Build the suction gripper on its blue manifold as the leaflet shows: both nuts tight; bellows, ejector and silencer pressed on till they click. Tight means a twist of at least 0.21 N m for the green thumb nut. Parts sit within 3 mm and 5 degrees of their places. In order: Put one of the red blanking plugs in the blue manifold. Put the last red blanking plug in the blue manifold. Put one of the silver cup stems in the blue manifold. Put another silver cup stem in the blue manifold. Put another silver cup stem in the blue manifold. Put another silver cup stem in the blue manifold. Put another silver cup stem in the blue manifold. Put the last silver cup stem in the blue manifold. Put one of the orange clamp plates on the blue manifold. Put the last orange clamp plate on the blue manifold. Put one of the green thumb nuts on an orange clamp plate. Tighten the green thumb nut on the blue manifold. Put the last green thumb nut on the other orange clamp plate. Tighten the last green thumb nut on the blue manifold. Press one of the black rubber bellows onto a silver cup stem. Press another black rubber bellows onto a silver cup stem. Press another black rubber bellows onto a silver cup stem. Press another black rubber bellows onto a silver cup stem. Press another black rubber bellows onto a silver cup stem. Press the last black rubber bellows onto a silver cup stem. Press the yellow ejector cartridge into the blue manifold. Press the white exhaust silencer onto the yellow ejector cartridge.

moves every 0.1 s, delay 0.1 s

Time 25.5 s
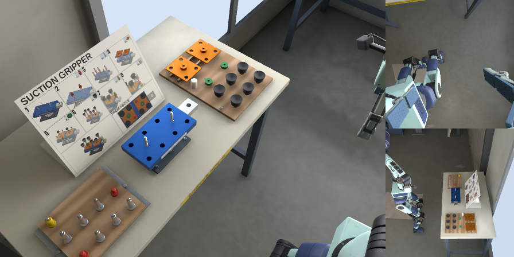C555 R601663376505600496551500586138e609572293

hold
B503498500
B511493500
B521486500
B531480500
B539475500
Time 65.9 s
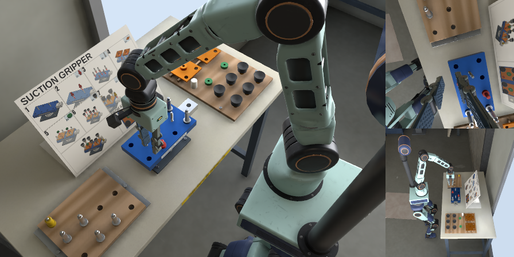C555 R464704375501600500422500563028e527577355

R471514457
R472516458
R472518457
R473520458
R474523461
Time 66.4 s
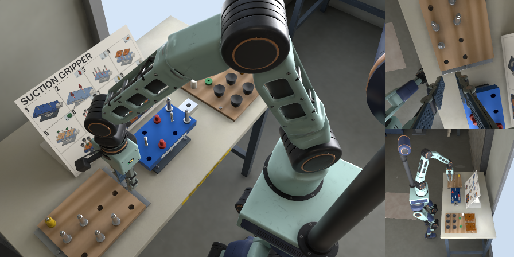C555 R449713351501600500422500563028e513584345

R480523470
R488520482
R495513491
hold
hold
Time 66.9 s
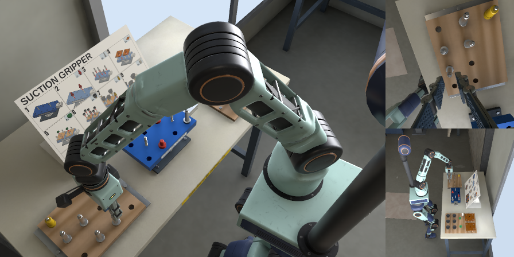C555 R442723339500600500422500563028e505590341

hold
hold
R499507500
R499515500
R500521500
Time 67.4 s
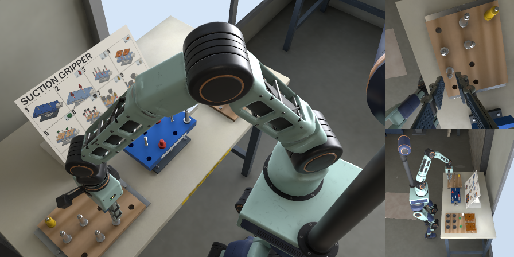C555 R442725339500600500422500563028e503592341

R500522500e489511495
R500519500
R500512500
R500505500
hold
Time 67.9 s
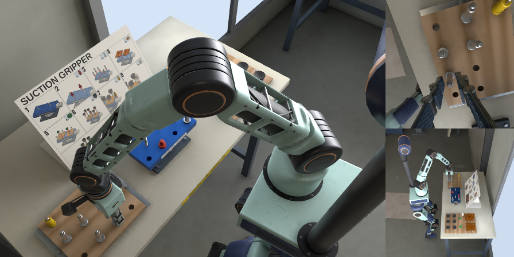C555 R442734339500600500422500563028e499596339

hold
R500500500500500500472
hold
hold
hold
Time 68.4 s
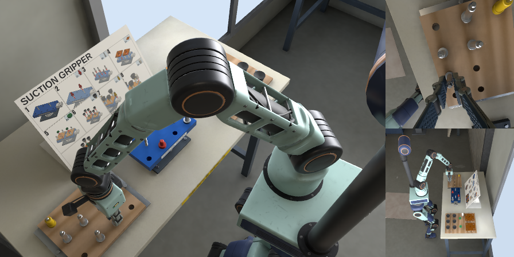C555 R442734339500600500422500563013e499596339

hold
hold
R500499500
R500492500
R500483501
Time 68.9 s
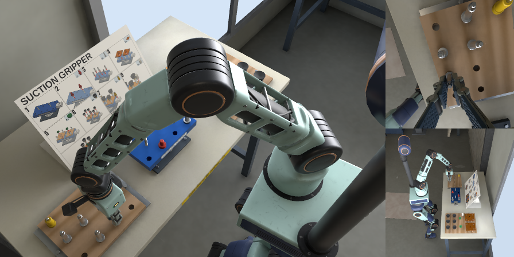C555 R442733339500600500422500563012e500595340

R502470503
R505460507
R511459517
R518463529
R523470537
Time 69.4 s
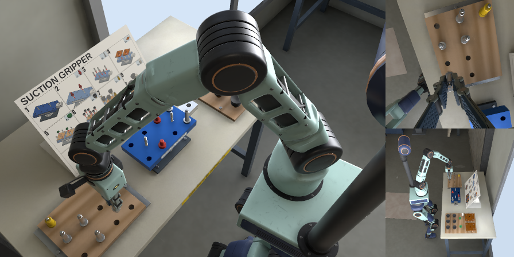C555 R446713346499600500422500563012e513584345

R526477541
R527483543
R527486545
R527489545
R528492546
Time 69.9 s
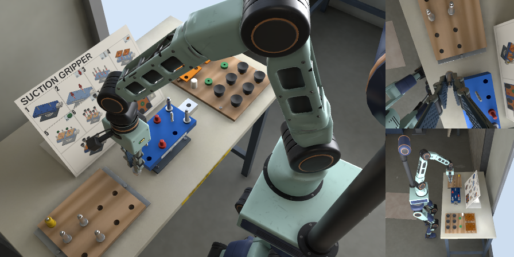C555 R460704370499600499422500563012e527577355

R528495545
R529497546
R529500547
R528504546e502500509
R525512542
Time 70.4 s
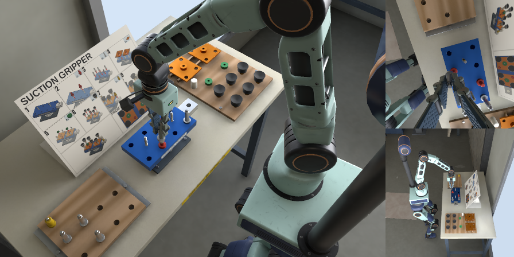C555 R476703396500600499422500563012e533575361

R522518537
R514521522
R505520508
R500513500
hold
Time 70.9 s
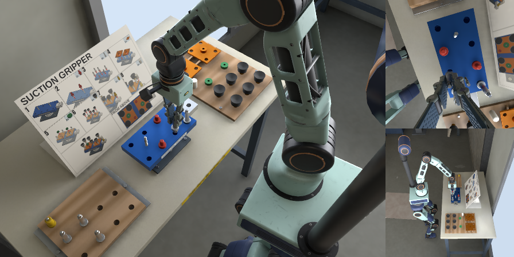C555 R482712407500600500422500563012e527578366

hold
R500499500
hold
R499502500
R499504500
R499505500
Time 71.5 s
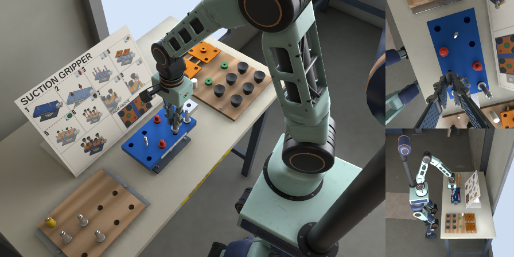C555 R482713406500600500422500563012e526578366

R500505500
R500505500
R500505500
R500505500
R500505500
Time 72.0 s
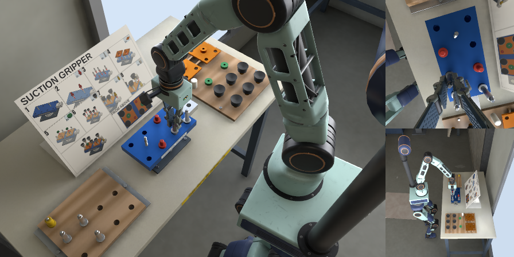C555 R482716406500600500422500563012e525579367

R500504500
R500504500
hold
hold
hold
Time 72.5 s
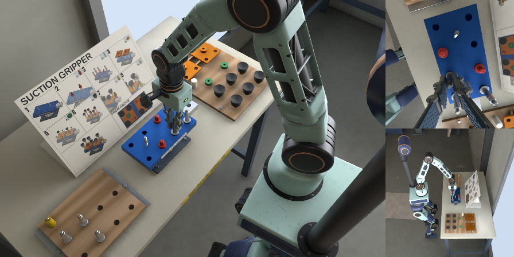C555 R482718406500600500422500563012e523579368

R500501500500500500516
hold
hold
hold
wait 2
R500494500
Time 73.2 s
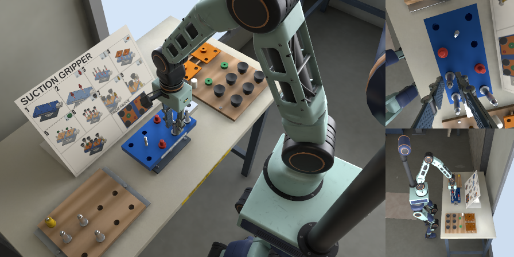C555 R482718406500600500422500563028e523580368

R500483500
R500469500
R500457499
R492459491
R478473477
